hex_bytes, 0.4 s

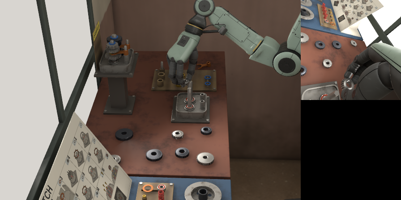R 76 922 1523, 0 100 0, -72 0 -70, 22, tips 19 35 149, 31 76 150, 8 75 150, -14 52 67. Base. Camera 1079, -3 55 83, 100 5 0

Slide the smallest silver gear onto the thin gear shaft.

85F736911800800800F07800800800800800800800800800800800800800800800
